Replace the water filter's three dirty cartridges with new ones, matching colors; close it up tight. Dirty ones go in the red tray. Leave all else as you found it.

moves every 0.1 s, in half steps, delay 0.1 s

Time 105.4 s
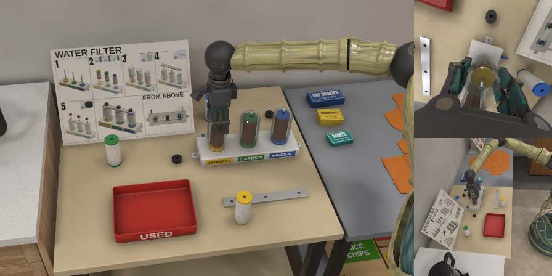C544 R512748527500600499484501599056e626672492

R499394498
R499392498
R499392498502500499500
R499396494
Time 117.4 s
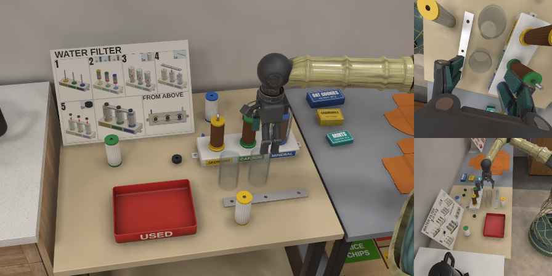C544 R546738506500600500484500599083e665682483

R546482591
R547498593
R543504586
R535504566
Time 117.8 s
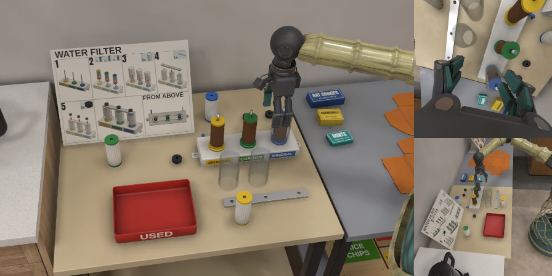C544 R555734523500600499484501599083e668684482

R523502544
R510502524
hold
hold
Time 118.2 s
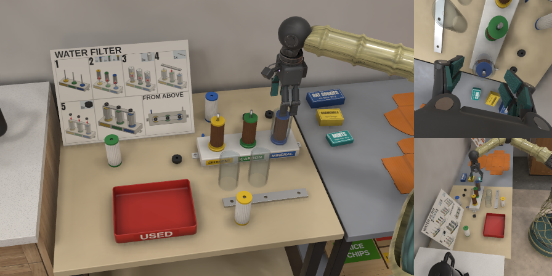C544 R560735534500600499484501599083e669685482

hold
hold
hold
hold
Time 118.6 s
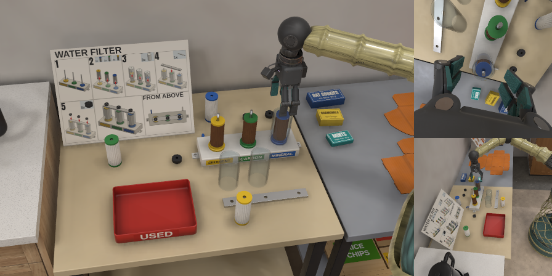C544 R560734534500600500484500599083e669685482

R504520500
R506542504
R503558503
R500560500501500502500
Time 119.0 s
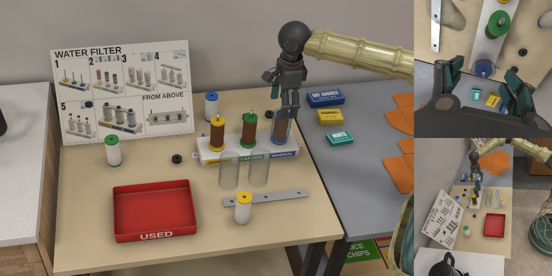C544 R561741535500600500484500599083e670687482

R499552498
R501536497
R501518497
R499506498
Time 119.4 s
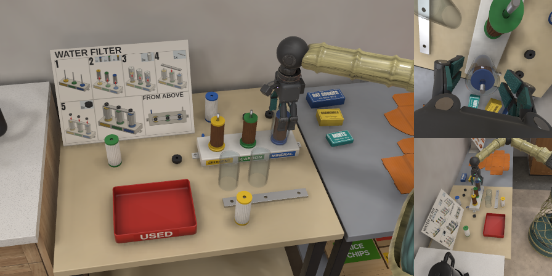C544 R561751535500600500484500599083e670689482

hold
R499498498500500500463
hold
hold
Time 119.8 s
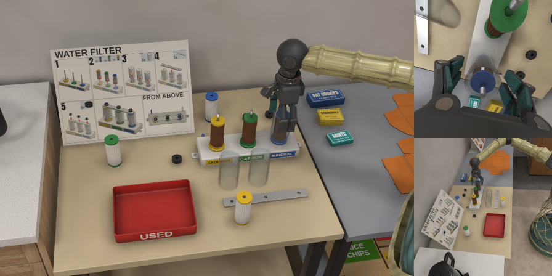C544 R561752535500600500484500599077e670689482

hold
hold
hold
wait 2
R499486498
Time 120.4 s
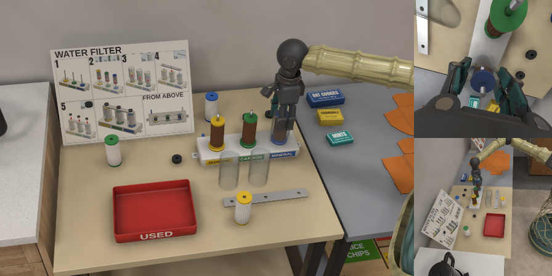C544 R561752535500600500484500599057e670689482

R499468498
R499440498
R499416498
R497402499
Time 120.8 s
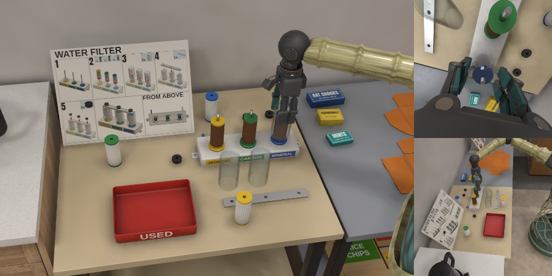C544 R561740535499600500484500599057e670687482

R497398499
R497396499
R499398494
R502412475
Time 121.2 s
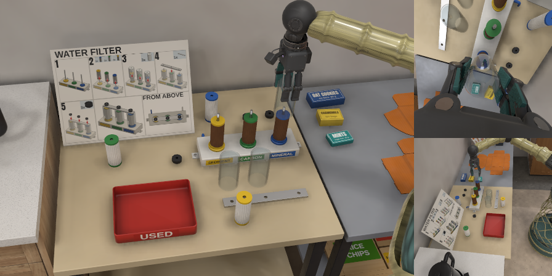C544 R561720535499600500484500599057e669682482

R508434457
R510474448
R511514445
R511542439
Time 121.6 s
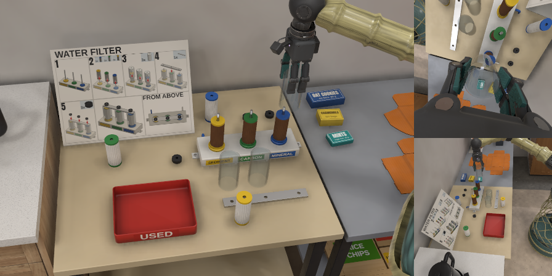C544 R563710525500600501484499599057e671680480

R513556434
R513568434
R513578438
R508586449
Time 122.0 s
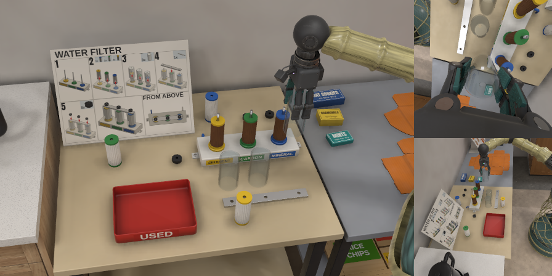C544 R566723512500600501484499599057e678689478

R507590460
R505592472
R503586481
R501566491
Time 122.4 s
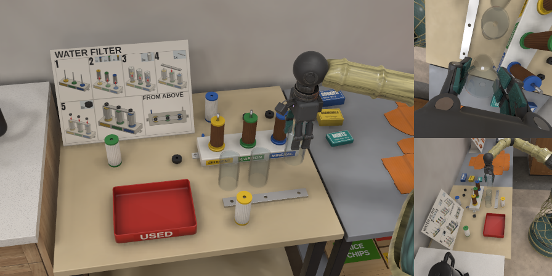C544 R567746504500600500484500599057e684700475

R500542496
R501520497
hold
hold
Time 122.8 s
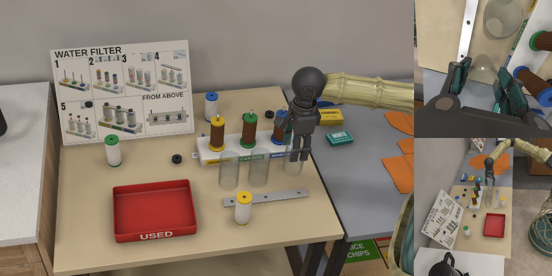C544 R568752504500600500484500599057e685702475

hold
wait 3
R497520499
R499540498
R499540498
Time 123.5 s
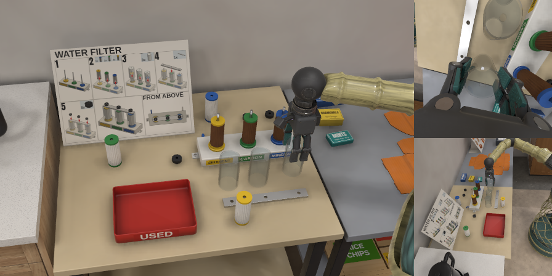C544 R568754504500600500484500599057e685702475

R499528498
R499514498
hold
hold
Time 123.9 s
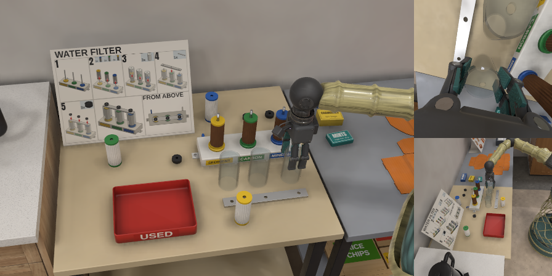C544 R567760504500600500484500599057e685702475

R499500498500500500526
hold
hold
hold
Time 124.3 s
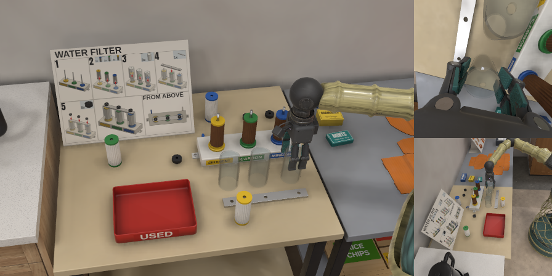C544 R567761504500600500484500599069e685702475

hold
hold
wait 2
R500472500
R500444500
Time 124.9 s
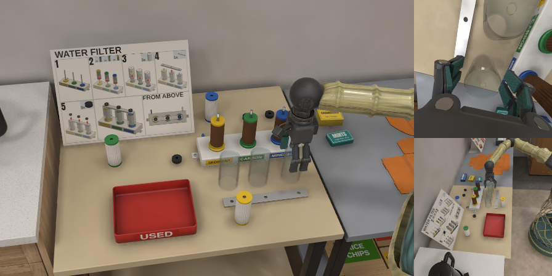C544 R567761504500600500484500599083e685703475

R497420503
R497408512
R494408531
R491418550499500498483
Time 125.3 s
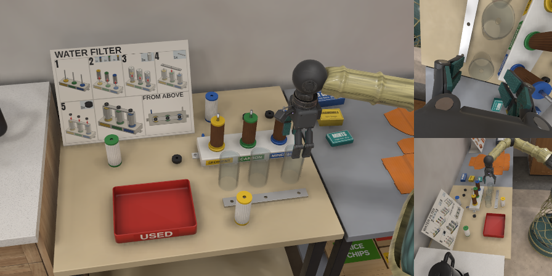C544 R567745505500600500484500599083e684700475

R486438569e466460517
R485458581
R486478578
R488492568
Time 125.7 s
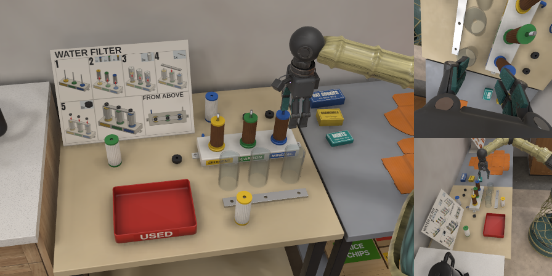C544 R565731519500600499484501599066e677691479

R489514561
R489532555
R493548535
R497560514
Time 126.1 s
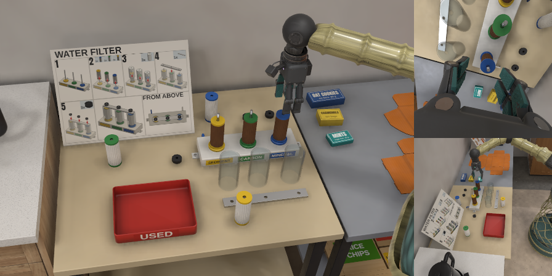C544 R562732533500600499484501599066e670686481

R501570502
R499576498
R498566496
R501546497501500502500
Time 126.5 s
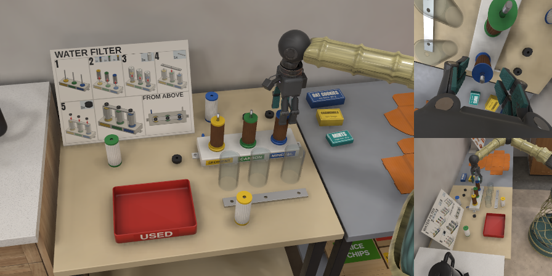C544 R562750535501600500484501599066e670689482

R501522497
hold
hold
R499498498500500500462
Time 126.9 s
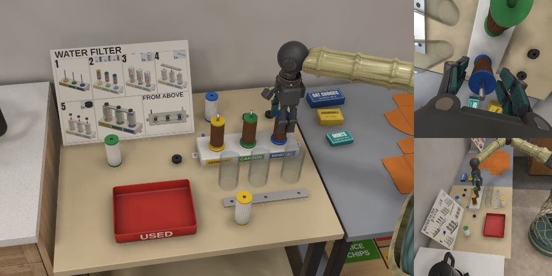C544 R562754535500600500484500599066e670690482

hold
hold
hold
hold
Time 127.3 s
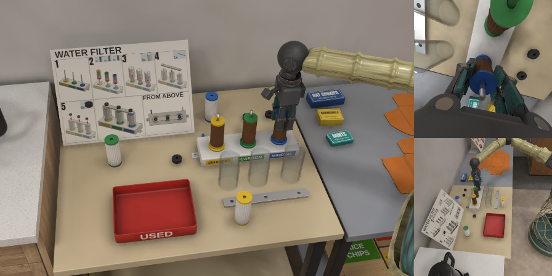C544 R562754535500600500484500599039e671690482

hold
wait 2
R499486498
R499468498
R499438498
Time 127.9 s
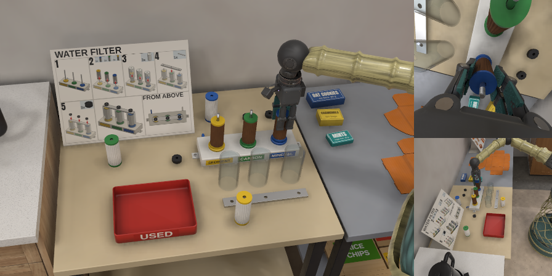C544 R562752535500600500484500599039e671690482

R499412498
R497398499
R497394499
R497394499
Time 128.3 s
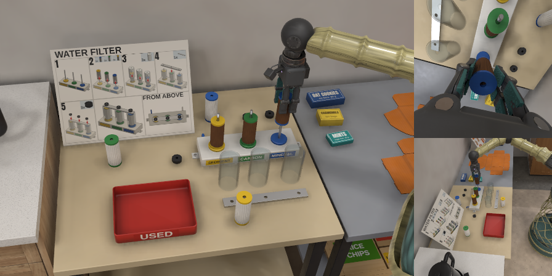C544 R562734535499600500484500599039e670686482

R493394494
R473412477
R450438459e466464508
R432476442e463470509
